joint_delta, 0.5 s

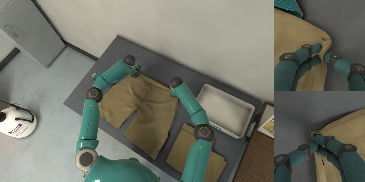R joints 116 30 -85 54 89 -79 -120, 668 -37 50, 17 -3 -98, -97 16 -17, 0, tips 0 -11 144, 12 -1 146, -12 2 146. L joints 110 52 -86 49 -81 74 12, 712 271 48, 16 -3 -99, 97 -16 17, 0, tips 0 13 145, 12 -4 147, -12 -3 146. Torso joints 393. Base. Camera 197 -77 1170, 32 24 -92, 40 -91 -10

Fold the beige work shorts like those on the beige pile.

R499496500490501500494501t500527484i500477485m500478487 L499493500486501502493500t500471483i500526484m500523486 B520495500
